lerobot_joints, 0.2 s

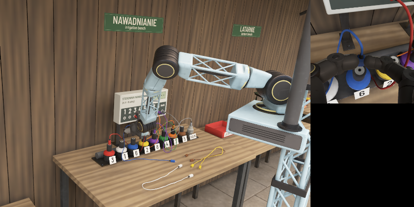R joints -38 78 -33 100 55 -29 104, 854 -20 163, 70 -50 -50, -56 -83 4, 7, tips 0 -18 158, 30 95 176, 0 13 160, -30 94 176. Torso joints 776. Camera -219 1374 868, 53 -80 -28, -82 -57 8
{"j1.pos": -38.3, "j2.pos": 77.8, "j3.pos": -33.3, "j4.pos": 99.6, "j5.pos": 54.7, "j6.pos": -28.9, "j7.pos": 103.9, "grip.pos": 4, "thumb_x.pos": 0.0, "thumb_y.pos": -17.6, "thumb_z.pos": 157.7, "index_x.pos": 30.3, "index_y.pos": 94.6, "index_z.pos": 175.8, "middle_x.pos": 0.0, "middle_y.pos": 12.5, "middle_z.pos": 159.5, "ring_x.pos": -30.3, "ring_y.pos": 94.2, "ring_z.pos": 175.9, "t1.pos": 776.0}

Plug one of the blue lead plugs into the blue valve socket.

{"j1.pos": -38.6, "j2.pos": 78.6, "j3.pos": -33.2, "j4.pos": 99.4, "j5.pos": 55.5, "j6.pos": -29.6, "j7.pos": 103.9, "grip.pos": 0, "thumb_x.pos": 0.0, "thumb_y.pos": -0.2, "thumb_z.pos": 146.1, "index_x.pos": 30.3, "index_y.pos": 94.7, "index_z.pos": 175.8, "middle_x.pos": 0.0, "middle_y.pos": -14.1, "middle_z.pos": 141.7, "ring_x.pos": -30.3, "ring_y.pos": 94.3, "ring_z.pos": 175.9, "t1.pos": 776.1}
